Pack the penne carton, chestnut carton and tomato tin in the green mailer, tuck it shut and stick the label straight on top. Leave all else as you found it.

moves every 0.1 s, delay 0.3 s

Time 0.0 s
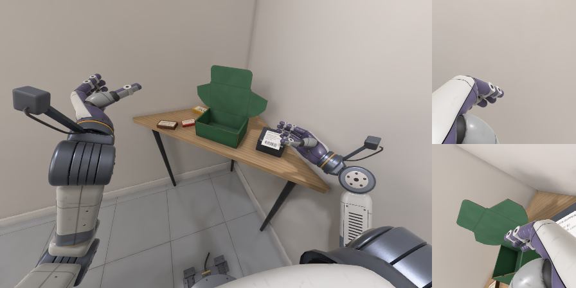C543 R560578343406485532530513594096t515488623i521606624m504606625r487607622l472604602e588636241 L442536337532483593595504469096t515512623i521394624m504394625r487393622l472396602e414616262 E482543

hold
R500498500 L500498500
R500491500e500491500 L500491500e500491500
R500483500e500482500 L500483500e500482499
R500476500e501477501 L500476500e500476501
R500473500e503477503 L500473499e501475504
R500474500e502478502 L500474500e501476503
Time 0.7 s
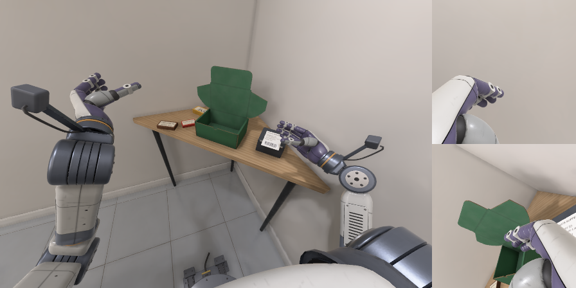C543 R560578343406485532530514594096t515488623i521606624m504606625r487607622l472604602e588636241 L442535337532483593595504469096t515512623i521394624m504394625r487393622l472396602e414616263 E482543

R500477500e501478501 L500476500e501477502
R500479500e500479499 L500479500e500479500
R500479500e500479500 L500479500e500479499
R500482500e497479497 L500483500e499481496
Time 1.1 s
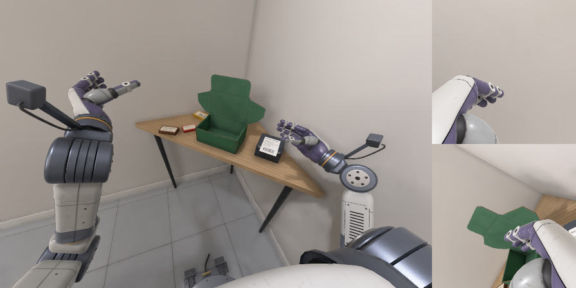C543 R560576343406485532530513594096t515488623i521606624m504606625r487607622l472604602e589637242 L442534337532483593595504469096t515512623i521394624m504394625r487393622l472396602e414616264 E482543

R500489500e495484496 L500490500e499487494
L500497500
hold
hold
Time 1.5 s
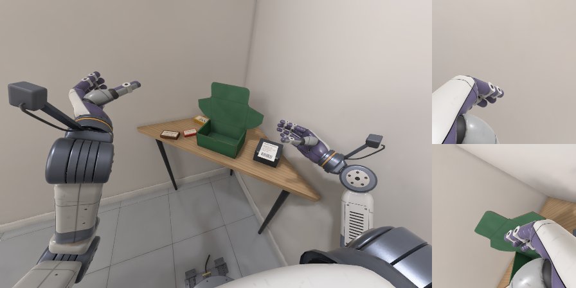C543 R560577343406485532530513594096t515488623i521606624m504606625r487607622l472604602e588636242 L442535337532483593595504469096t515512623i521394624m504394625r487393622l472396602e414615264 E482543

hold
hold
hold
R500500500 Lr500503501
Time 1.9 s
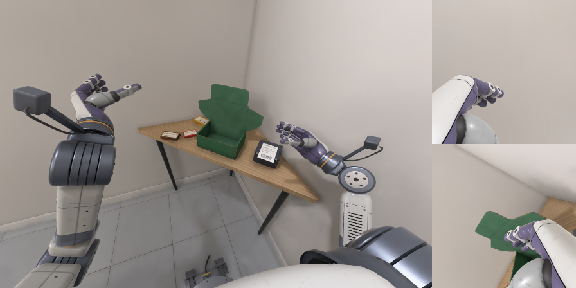C543 R560578343406485532530513594096t515488623i521606624m504606625r487607622l472604602e587636241 L442536337532483593595504469096t515512623i521394624m504394625r487393622l472396602e414616262 E482543

Li501500500m501500500r500525500l501510505
Li502500500m502500500r501555484l504540505
Lr502559458l507562484
Li502500500r502539446l506553457
Lr502514465l503526456
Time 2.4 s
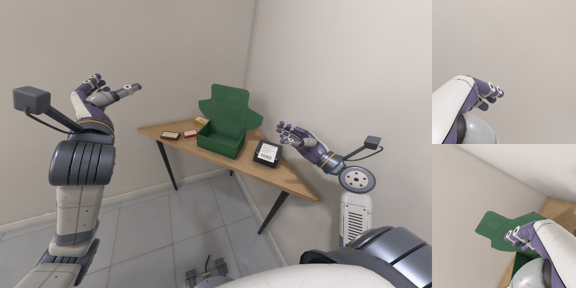C543 R560578343406485532530513594096t515488623i521606624m504606625r487607622l472604602e588636241 L442536337532483593595504469096t515512623i522395624m504394625r487409623l472401605e414616262 E482543

Ll500503472
Lr500500498l500499492
Lr500499495l500499496
Rr500498500
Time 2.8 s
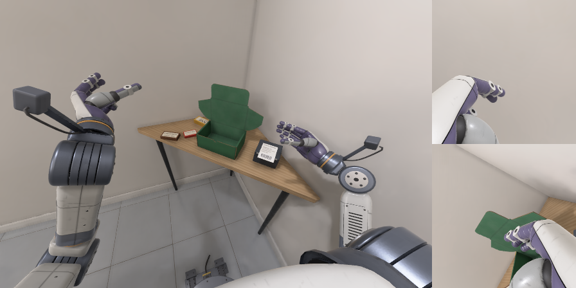C543 R560578343406485532530513594096t515488623i521606624m504606625r487607622l472604602e587636241 L442536337532483593595504469096t515512623i524395624m506394625r490460571l479462566e414616262 E482543

Ri501500500m501500500r500475500l501490505 Lr500500498
Ri502500500m502500500r501445484l504460505 Lr500500499
Rr502440459l507438484
Ri502500500r502461446l506447457
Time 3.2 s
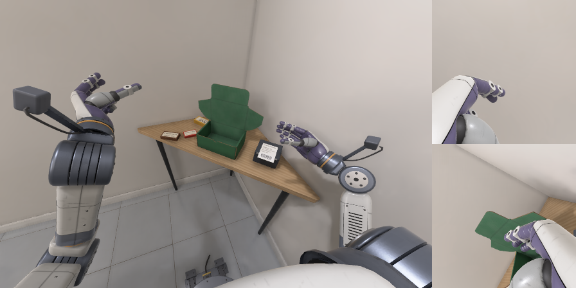C543 R560578343406485532530513594096t515488623i521606624m504606625r487605622l472604602e587636241 L442536337532483593595504469096t515512623i524395624m506394625r490459566l478461560e414616262 E482543

Rl503474456
Rr501499483l500497472
Rr501500496l500501492
R498500500t500504501i500492501m500495500l501501496 L498501499t500495501i500508501m500505500
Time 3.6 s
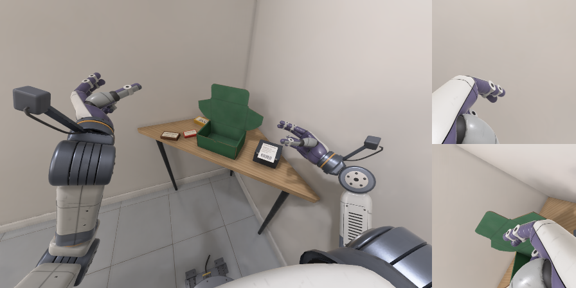C543 R560578343406485532530513594096t515488623i523605624m506606625r489540575l479538578e587636241 L442536337532483593595504469096t515512623i524395624m506394625r490460566l478461560e414616262 E482543

R490501499501498497500r500500499 L492504497498501503500
R478502499503496493500t500504501i500493501m500495500 L482509493496503506500i500507501m500505500
R461504499505494487500t500506501i500498500m500495500l500500499 L467516488493506510500t500494500i500502500m500505500e453496458
R447505499507492483500i500499500m500495500 L455523483490508514500t500497501i499500500m501500500e437490437
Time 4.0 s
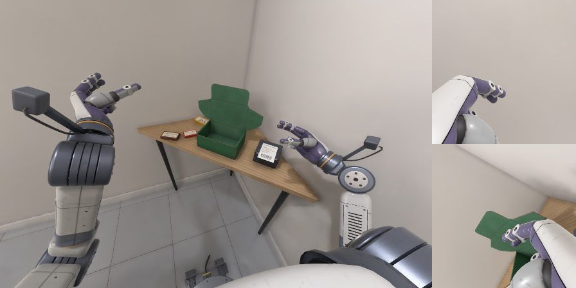C543 R560578343406485532530513594096t515490624i524601625m506604625r490540567l479539561e587636241 L442536336532484593595504468096t515510624i524399625m506396625r490460566l478461560e413616262 E482543

R437505498508490480500t500507501i500497500m500498500 L447527479488509517500t500488502i500505501m500505501r500500499l501500499e431479418
R435506497508490479500t500518502i499491501m500492500r500500497l500500498 L446528477487509518500t500499500i500499500m500501500r500501500l501500500e437467406
R435506497508490479500t500505500i500497500m500496500r500500499l500500499 L447528478487510518500t500489501i500504501m500506500r500500499l501500499e447453401
R435507497508490479500t500512501i500494501m500491500r500500498l500501498 L448528478487510518500t500481500i499508501m500510500r500500497l500500497e459440403
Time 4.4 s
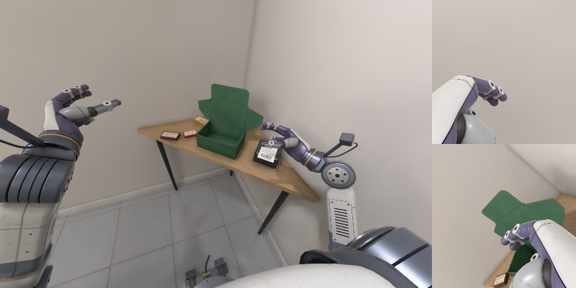C543 R542581342402502522522501598086t515496625i524596626m506598625r490540566l479539560e588636244 L428544331541500591590515459087t515504625i523403626m506400625r490460566l478461560e397615246 E482543

R435507498508490479500t500490498i500506499m501503500r500500502l500500501 L448527479487510518500t501475500i499512501m500512500l501500497e475442417
R436506498508490480500 L450526481488509518500t500510499i500496499m500497500r500500501l500500501e492460440
R436506499507490480500i500506499 L449527481488509518500r500500502l500500502e500473456
R436507499507490480500 L449527481488509517500e502480468
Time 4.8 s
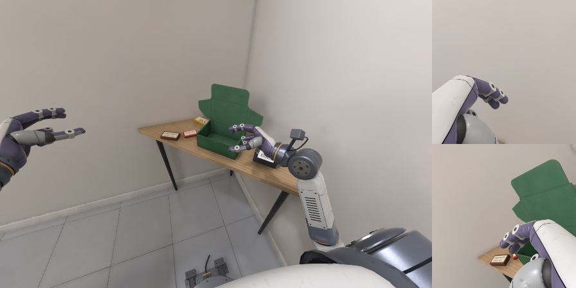C543 R515585340405529510505485599068t515508626i524590626m506591625r490540564l479539558e587636258 L406557322549528582578528444063t515488626i523410627m506409626r490460564l479461558e375597207 E482543

R434507497508490479500 L448527480487509518500r500500501l500500501e503492480
R433507496508490479500 L449528480487510518500t500502499r500500501e504503490
R432507497508490479500 L449529480487510518500e502502497
R431507497508490479500 L449530480487510518500e499496500
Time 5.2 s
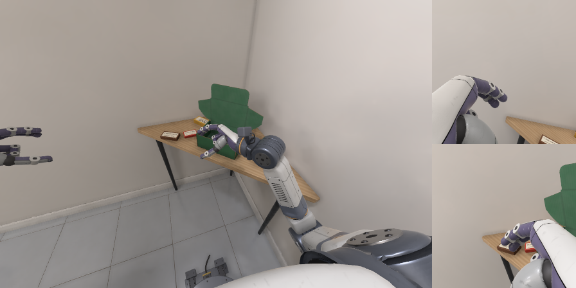C543 R489588339416554501485475596084t515497624i523596625m507596625r490540566l478539559e578633279 L385569313549554569562534429082t515502625i523404626m506404626r490460565l479461559e373584186 E482543

R431507496508489479500e457464548 L449530480487510519500e496492502
R430507495508489479500e465448555 L449530480487510519500e495488504
R434507497508490480500e464444549 L452528481488509518500e494485505
R439507497507491481500e454454530 L455526483489509517500
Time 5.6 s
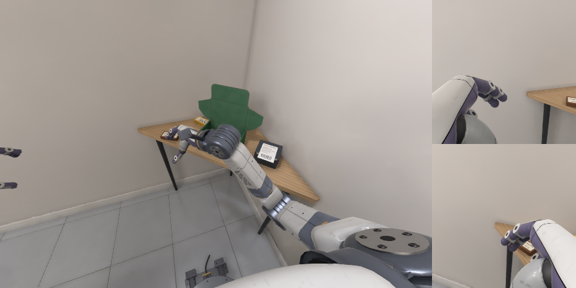C543 R462592337436577498464472589084t515497624i523596625m507596625r490540566l478539559e559626298 L364582304541576550543533416083t515502624i523404626m506404626r490460566l479461559e374584184 E482543

R453506497505493486500e457470513 L465521486491507513500
R467504497504495491500 L476513490494504509500
R484502498502497496500 L489506495497502505500
R495500499 L497501499
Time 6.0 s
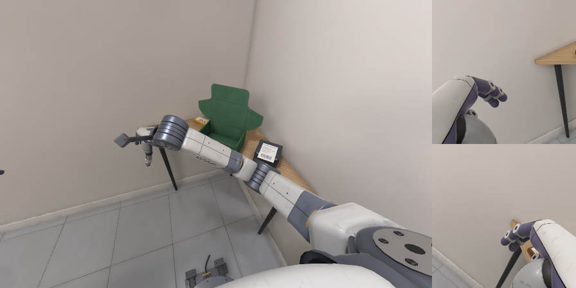C543 R437596336461592501444475579084t515497624i523596625m507596625r490540566l478539559e542605317 L344594295526591532524526406083t515502624i523404626m506404626r490460566l479461560e372578186 E482543

hold
hold
hold
B500500498
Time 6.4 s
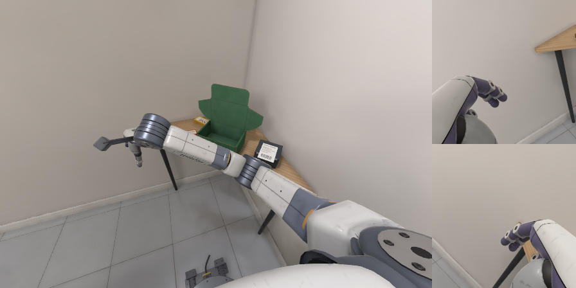C543 R431597335466594502440477577084t515497624i523596625m507596625r490540566l478539559e533600318 L339596293521594527519523405083t515502624i523404626m506404626r490460566l479461560e370575187 E482543

B501500492
B503500482
B505500470
B507500460
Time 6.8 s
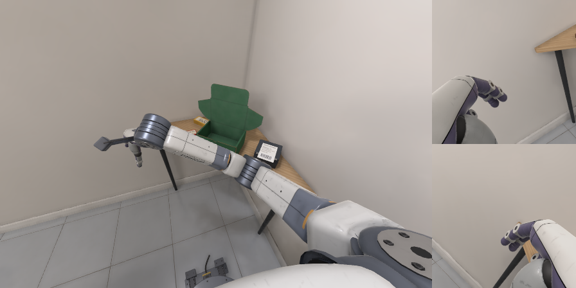C543 R431597335466594502440477577084t515497624i523596625m507596625r490540566l478539559e533600318 L339596293521594527519523405083t515503624i523404626m506404626r490460566l479461560e371575187 E482543

B509501451
B510501444
B511501437
L501500500 B511502431
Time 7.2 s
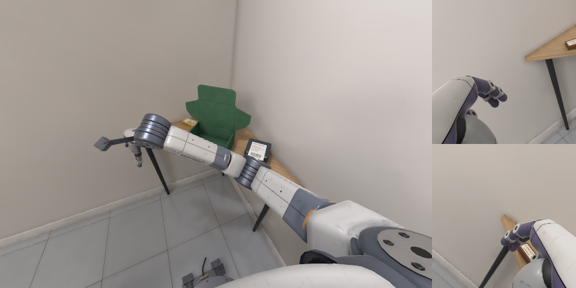C543 R431597335466594502440476577084t515497624i523596625m507596625r490540566l478539559e532600318 L339596293521594527519523405083t515503624i523404626m506404626r490460566l479461560e371575184 E482543

B512503426
B513503423
B514504420
B513506420
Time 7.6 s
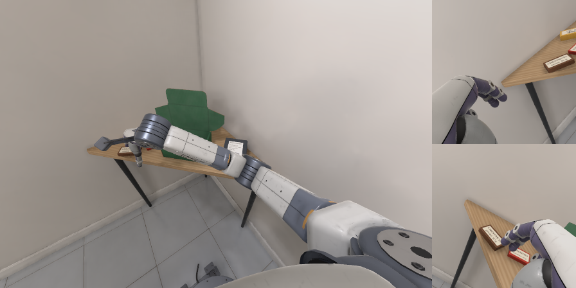C543 R431597335466594502440477577084t515497624i523596625m507596625r490540566l478539559e531600318 L339596293521594527519523405083t515503624i523404626m506404626r490460566l479461560e372575183 E482543

B512507420
B512506423
B511506428
B509507432
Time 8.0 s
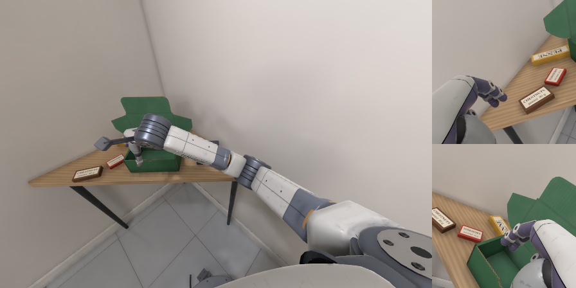C543 R431597335466594502440477577084t515497624i523596625m507596625r490540566l478539559e531600318 L339597293521594527519523405083t515503624i523404626m506404626r490460566l479461560e372575182 E482543

B508507437
B507506445
B505505454
B504504463
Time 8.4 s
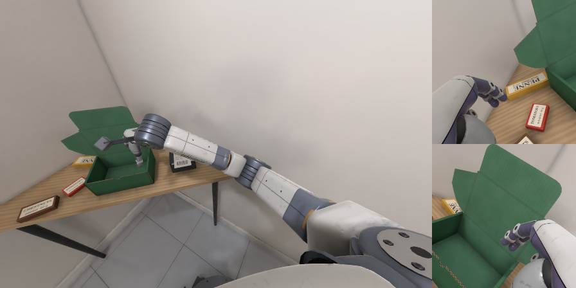C543 R431597335466594502440477577084t515497624i523596625m507596625r490540566l478539559e532600318 L339597293521594527519523405083t515503624i523404626m506404626r490460566l479461560e372574183 E482543

B503503473
B501502483
B500501493
hold
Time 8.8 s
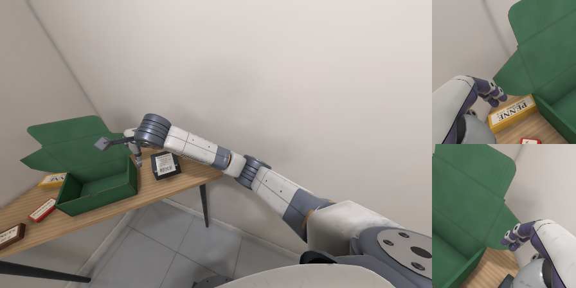C543 R431597335466594502440477577084t515497624i523596625m507596625r490540566l478539559e533600318 L339596293521594527519523405083t515503624i523404626m506404626r490460566l479461560e371575185 E482543

hold
hold
hold
E508500
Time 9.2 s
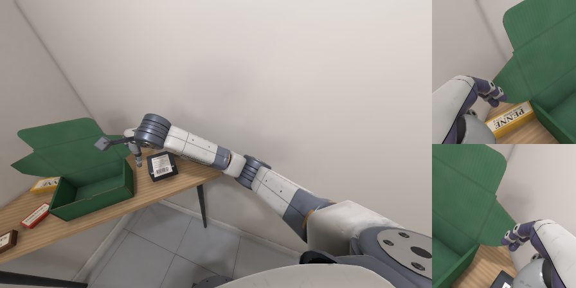C543 R431597335466594502440477577084t515497624i523596625m507596625r490540566l478539559e534600318 L339596293521594527519523405083t515503624i523404626m506404626r490460566l479461560e371575187 E482543

E532502
E565504
E596506
E615506
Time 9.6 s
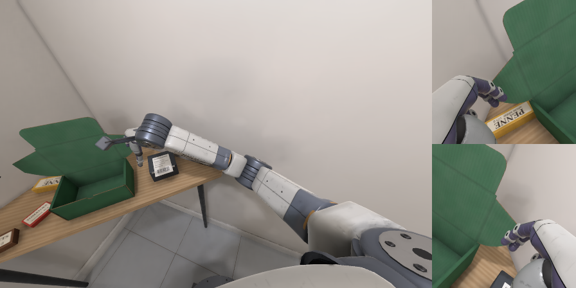C543 R432597336466594503442477578084t515497624i523596625m507596625r490540566l478539559e535600317 L341596296522594527518523404083t515503624i523404626m506404626r490460566l479461560e370575190 E483543

E615506
E596505
E561504
hold
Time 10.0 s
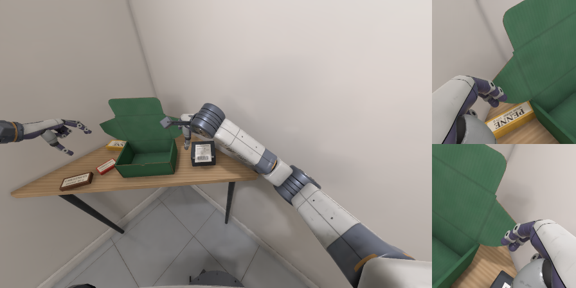C544 R481596356469594516476477594084t515497624i523596625m507596625r490540566l478539559e568600298 L381596354530594516479523405083t515503624i523404626m506404626r490460566l479461560e366574245 E506544

hold
hold
hold
hold
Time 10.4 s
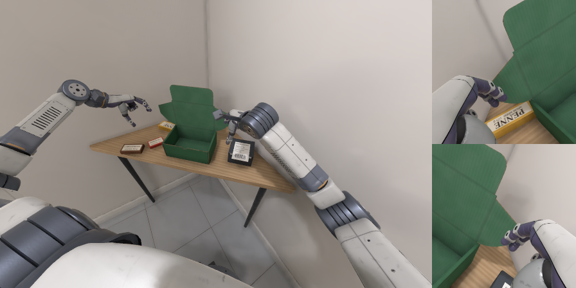C545 R517596358475594523502477597084t515497624i523596625m507596625r490540566l478539559e585599279 L420596383534594508455523414083t515503624i523404626m506404626r490460566l479461560e377574281 E522545

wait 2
Le502506501
Le505514503
Le507519504
Le508520505
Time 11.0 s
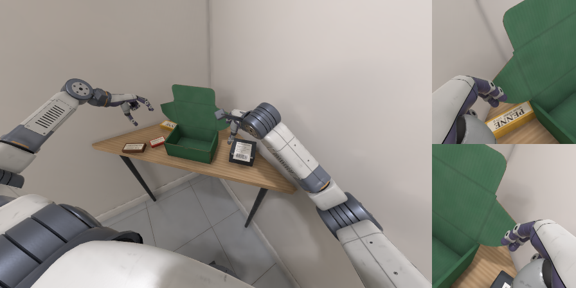C545 R518596358475594523503477597084t515497624i523596625m507596625r490540566l478539559e586599278 L421595384534594508454523414083t515503624i523404626m506404626r490460566l479461560e377574282 E522545

Le509521505
L499503504e510518508
L497508511500499501500e509510510
L495516523500499502500e509501516
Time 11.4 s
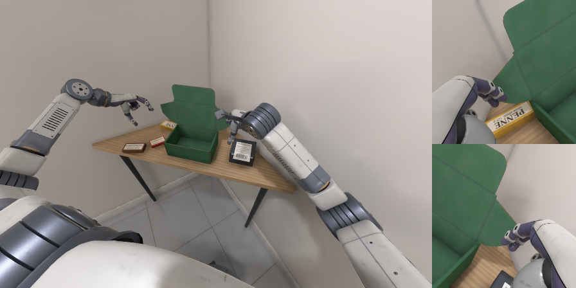C545 R518596358475594523503477597084t515497624i523596625m507596625r490540566l478539559e586599278 L421595384534594508454524414083t515503624i523404626m506404626r490460566l479461560e379581283 E522545

L494525535499498504500e513498525
L495531545500497505500
L499534550500496506500
L508535552500495507500
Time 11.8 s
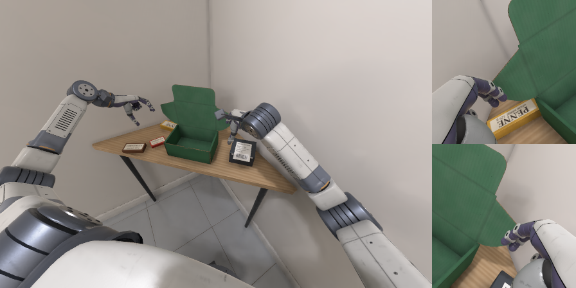C545 R518596358475594524503476597084t515497624i523596625m507596625r490540566l478539559e586599279 L419600390532594508455522414083t515503624i523404626m506404626r490460566l479461560e383585288 E522545

L517534551500495508500
L523534548500496507500
L525532544500496506500
L522527535501497505500
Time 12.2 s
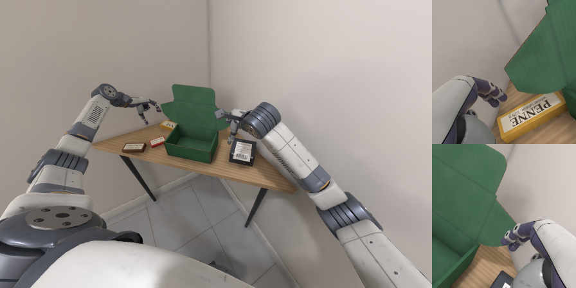C545 R518595358475594523503477597084t515497624i523596625m507596625r490540566l478539559e586599278 L420614410524597508458517411083t515503624i523404626m506404626r490460566l479461560e395587304 E522545

L516520524501498504500
L508512513
hold
L500501501
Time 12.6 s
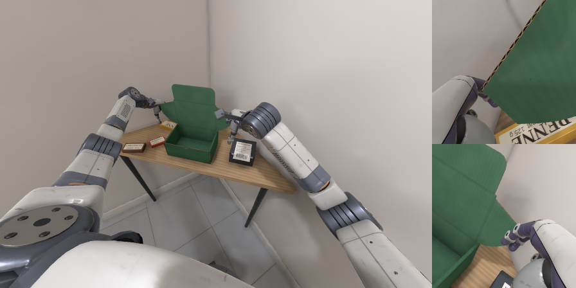C545 R518596358475594523503477597084t515497624i523596625m507596625r490540566l478539559e586599278 L428626426516598508460514409083t515503624i523404626m506404626r490460566l479461560e414587320 E522545

hold
hold
L501506500t500494500i500504500m500504500
L502513500
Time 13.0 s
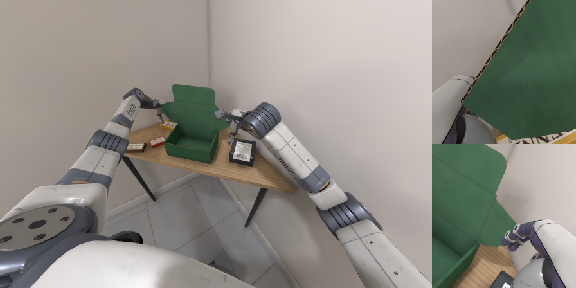C545 R518595358475594523503477597084t515497624i523596625m507596625r490540566l478539559e586599279 L430628429515599509461514409083t515503624i523404626m506404626r490460566l479461560e419585323 E522545

L503522499m500505500
L503528499t500495500i500504500m500505500
L503530499500499500500t500495500m500505500
L503528499t500495500i500504500m500505500
L502521499t500495500i500504500m500505500
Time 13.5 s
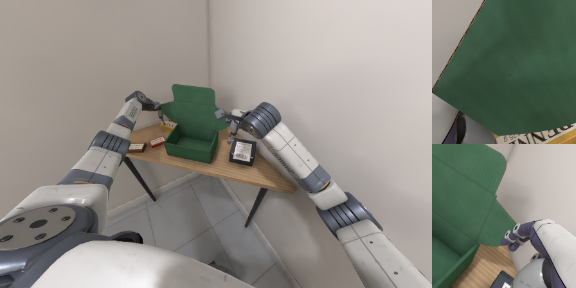C545 R518595358475594523503477597084t515497624i523596625m507596625r490540566l478539559e586599279 L430632429515598509461514409074t515497624i523408626m506408626r490460566l479461560e420587323 E522545

L501514499t500495500m500505500
L501507500t500496500i500504500m500505500
Lt500496500i500504500m500505500
Lt500501500i500504500m500505500
